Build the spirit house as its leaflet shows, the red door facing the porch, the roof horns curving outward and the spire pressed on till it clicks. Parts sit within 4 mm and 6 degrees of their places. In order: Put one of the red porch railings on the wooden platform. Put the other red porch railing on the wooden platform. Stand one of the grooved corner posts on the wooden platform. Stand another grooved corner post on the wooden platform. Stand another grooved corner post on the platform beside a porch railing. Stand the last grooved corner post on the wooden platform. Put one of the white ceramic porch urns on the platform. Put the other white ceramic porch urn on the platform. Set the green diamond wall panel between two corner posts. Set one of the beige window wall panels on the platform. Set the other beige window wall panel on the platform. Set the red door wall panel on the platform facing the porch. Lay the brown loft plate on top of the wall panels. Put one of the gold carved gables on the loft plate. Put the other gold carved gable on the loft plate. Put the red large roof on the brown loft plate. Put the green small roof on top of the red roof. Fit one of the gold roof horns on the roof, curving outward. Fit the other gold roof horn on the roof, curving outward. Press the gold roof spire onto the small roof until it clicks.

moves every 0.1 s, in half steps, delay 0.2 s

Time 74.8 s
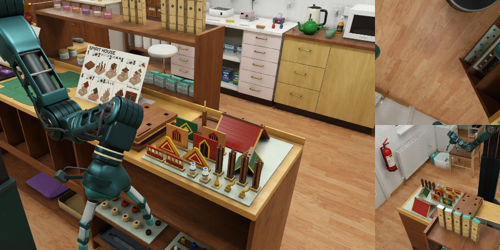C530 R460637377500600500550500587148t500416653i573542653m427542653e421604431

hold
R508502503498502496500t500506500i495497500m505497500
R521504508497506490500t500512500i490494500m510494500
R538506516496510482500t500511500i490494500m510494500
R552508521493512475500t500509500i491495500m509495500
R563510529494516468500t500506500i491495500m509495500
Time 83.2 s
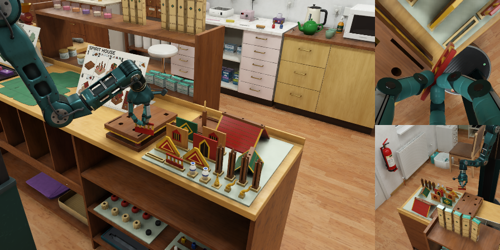C530 R454656528499600502480501402002t500487654i506504652m493504652e397621478

R422500579503434502500t500516491i490490492m510490492
R423502577505434504500i490490493m510490492
R421500576505434504500i491490493m510490492
R421500576505434504500i491490493m510490493
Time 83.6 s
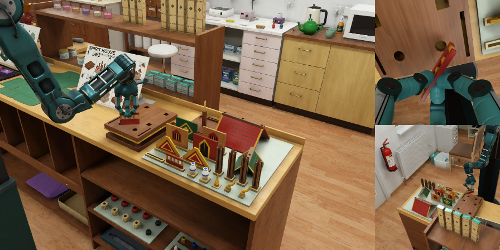C530 R437656544497600502529503404002t500487653i506504652m493504652e398620484

R421500576505434504500i491490493m509490493
R421500576503434502500i491490493m509490493
R423500577503434502500i491490493m509490492
R424500576502436504500t500517491i491490493m509489492
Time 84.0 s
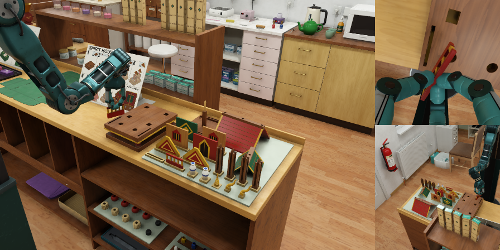C530 R420656561495600502571505430002t500487653i506504652m493504652e399616495

R428498571502440504500i492490493m509489493
R435498561505446504500i492489493m509489493
R446498552503454502500i492489493m509489493
R455500544503462502500i492489494m509489493
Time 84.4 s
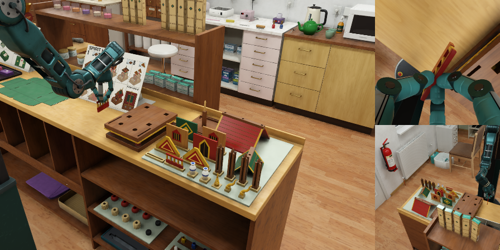C530 R404656576492600501595508469002t500487653i507504652m493504652e398609510

R463500537503468502500i492489494m508489493
R469500529502474501500i492489494m508489494
R476498522502480501500i492489494m508489494
R486498512i493489494m508489494
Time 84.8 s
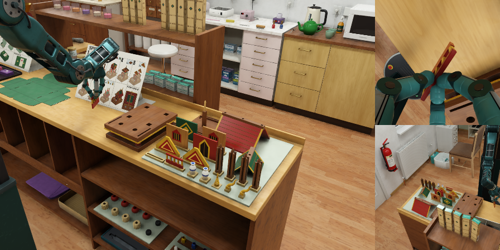C530 R396656584491600500599509494003t500487653i507504652m493504652e397601521

R498500503500498500500i493489494m508489493
Ri493489494m508489493
Ri493489494m508489494
R500498500i493489494m507489494 B500500499
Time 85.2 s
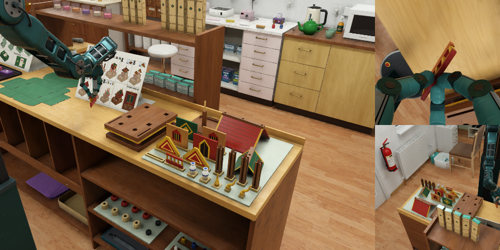C530 R394656586491600500600509498003t500487653i507504652m493504652e396600523

Ri493489494m507489494 B499500493
Ri493489494m507489494 B497500481
R501500498i493489494m507489494 B494500467
Ri493489494m507489494 B492500455
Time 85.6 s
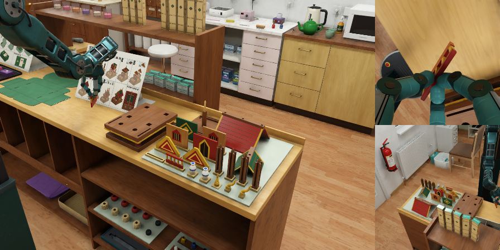C530 R397656585491600500599509496003t500487653i507504652m493504652e398600522

R503498495i494489494m507489493 B491500445
Rt500518490i494489494m507489493 B490501436
R503500499i494489494m507489494 B488501429
Ri494489494m507489494 B487501426
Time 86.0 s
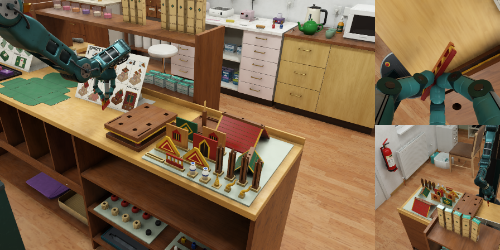C530 R416655575491600501598509480003t500487653i507504652m493504652e407600513

Ri493489494m507489494 B487501425
Ri493489494m507489494 B488501426
Ri494489494m507489494 B488501429
Ri494489494m507489494 B489501435
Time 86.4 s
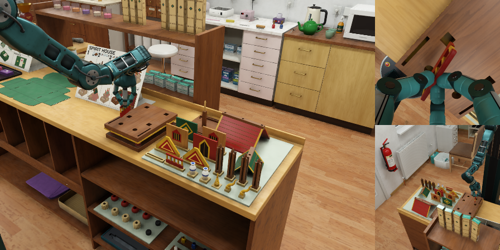C530 R440656557491600504591509459003t500487653i507504652m493504652e417600498

R500500502i494489494m507489494 B491501444
Ri494489494m507489494 B493501455
Ri494489494m507489494 B494500467
Ri494489494m507489494 B496500480
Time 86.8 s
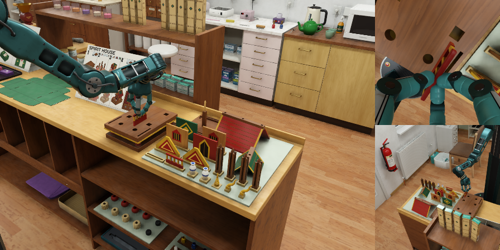C530 R456655539492600505582509443003t500487653i507504652m493504652e423600485

R498500504i494489495m507489494
Ri494489495m507489494
Ri494489495m507489494
Ri493489494m507489494
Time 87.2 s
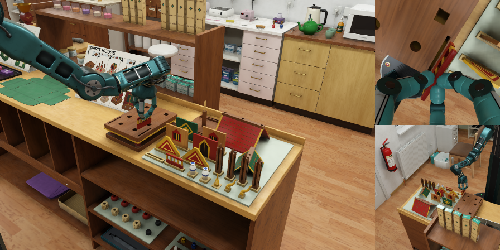C530 R458655535492600505580509441003t500487653i507504652m493504652e423600483

Ri493489494m507489494
Ri493489494m507489494
Ri493489494m507489494
Ri493489494m507489494
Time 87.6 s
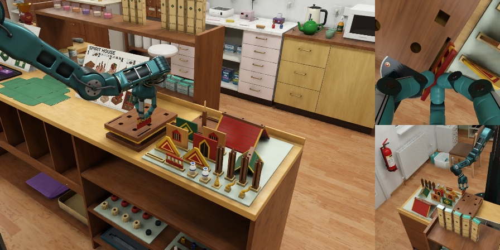C530 R458656536492600505580509441003t500487653i507504652m493504652e423600483

Ri493489494m507489494
Ri493489494m507489494
Ri493489494m507489494
R500506504496500502500i493489494m507489494
R500512506492498504500i493489494m507489494
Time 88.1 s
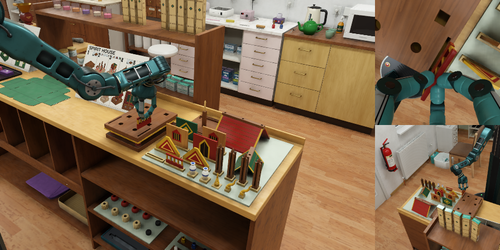C530 R458656536492600505580509441003t500487653i507504652m493504652e423600483

R500518508490498504500i493489494m507489494
R498522508490498502500i493489494m507489494
R498520504i493489494m507489494
R500514502498500500500i493489494m507489494
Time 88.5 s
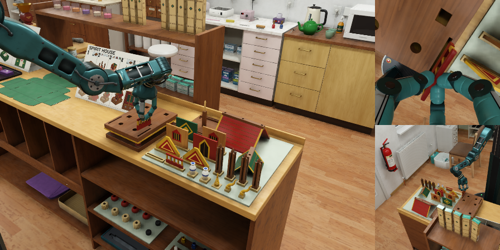C530 R458659537490599499580508441003t500487653i507504652m493504652e426594487

Ri493489494m507489494
Ri493489494m507489494
Ri493489494m507489494
Ri493489494m507489494
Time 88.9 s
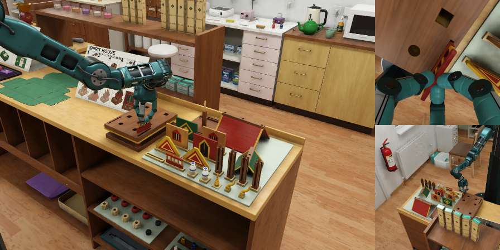C530 R458661537490599497581507441003t500487653i507504652m493504652e427593488

R500502500i493489494m507489494
R500504500i493489494m507489494
R500506498i493489494m507489494
R500506498i493489494m507489494
R500508500i493489494m507489494
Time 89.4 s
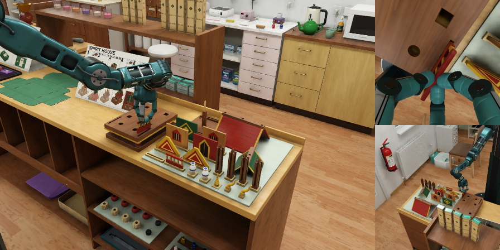C530 R458662537490599497580507441003t500487653i507504652m493504652e427593488

R500508502i493489494m507489494
Ri493489494m507489494
R500502502i493489494m507489494
R502500502i493489494m507489494
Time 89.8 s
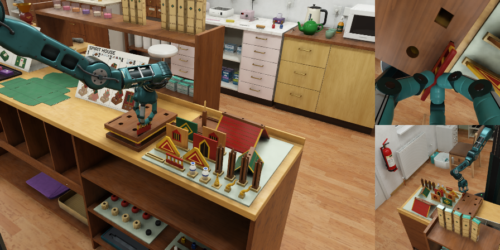C530 R458663537490599497580507441003t500487653i507504652m493504652e427593488

R500502500502500498500i493489494m507489494
R498504496506500496500i493489494m507489494
R496504496508500496500i493489494m507489494
R498504496506500496500i493489494m507489494
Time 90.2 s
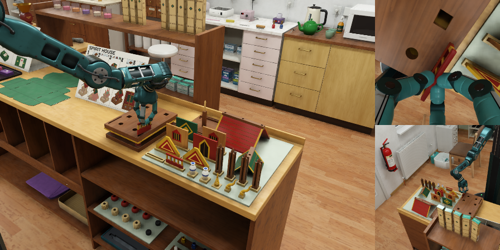C530 R458664537491600498581507441003t500487653i507504652m493504652e426594487

R498504496504500496500i493489494m506489494
R498506496504500496500i493489494m507489494
R498506498504500496500i493489494m507489494
R498506498i493489494m507489494
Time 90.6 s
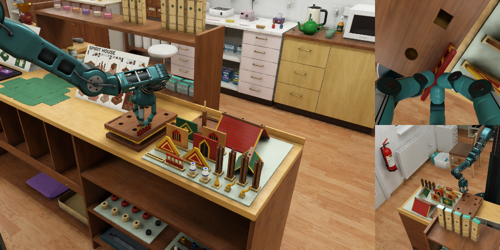C530 R457665536494600503581507441003t500487653i507504652m493504652e423599484

R500506498i493489494m506489494
R500508498i493489494m506489494
R500510500i493489494m507489494
R500510500i493489494m507489494
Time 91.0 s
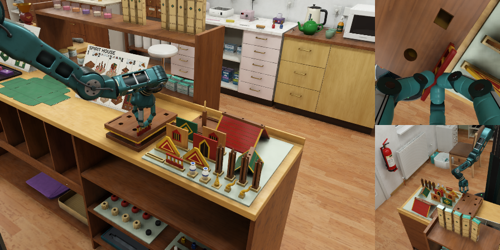C530 R457666536495600504581506442003t500487653i507504652m493504652e423600484

R500508500i493489494m507489494
R500506500i493489494m506489494
R500504500i493489494m506489494
Ri493489494m506489494
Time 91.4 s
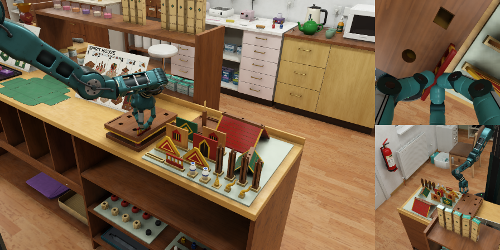C530 R457668536495600504581506442003t500487653i507504652m493504652e423599484

Ri493489494m507489494
Ri493489494m507489494
Rt500513493i495493496m505493496
Rt500504498i499498499m501498499
Rt500499500i501500500m499500500
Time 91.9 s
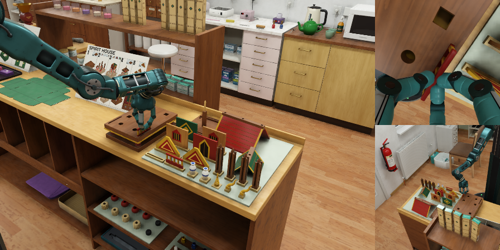C530 R457668536495600504581506442003t500487653i507504652m493504652e423599484

Rt500499500i501501500m499501500
Rt500499500i502501500m498501500
Rt500499499i502501500m498501500
Rt500495499i507504500m493504500
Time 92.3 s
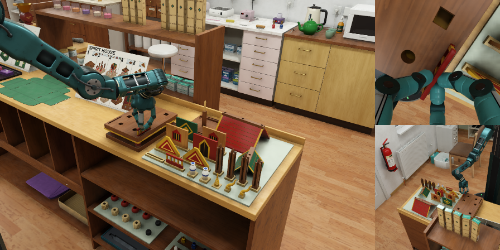C530 R457668536495600504581506442007t500484654i508505652m492505652e423599484

Rt500493498i509505500m492505500
Rt500496499
Rt500499500i504502501
R500498500t500502501
